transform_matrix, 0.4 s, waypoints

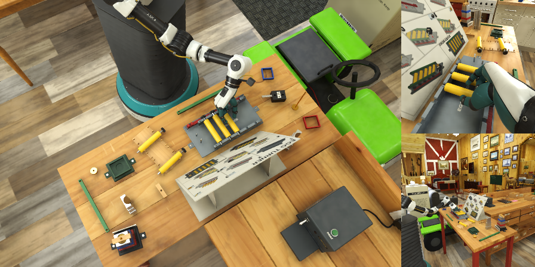R 655 -294 55, 50 -24 -83, -42 -91 0, 16, tips 15 26 124, 15 69 126, 7 45 65, -10 42 57, -22 41 52. Base. Camera 816 -847 1315, -17 32 -93, 84 54 3
matrix: 0.753 -0.423 0.504 0.655 -0.350 -0.906 -0.237 -0.294 0.557 0.002 -0.831 0.055; gripper: 0.016; thumb: 0.015 0.026 0.124; index: 0.015 0.069 0.126; middle: 0.007 0.045 0.065; ring: -0.010 0.042 0.057; little: -0.022 0.041 0.052
base: 0.000 0.000 0.000

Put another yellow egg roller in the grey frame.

matrix: 0.935 -0.091 0.342 0.624 -0.084 -0.996 -0.036 -0.339 0.344 0.005 -0.939 0.082; thumb: 0.015 0.025 0.124; index: 0.016 0.069 0.126; middle: 0.006 0.044 0.074; ring: -0.010 0.041 0.061; little: -0.021 0.039 0.057
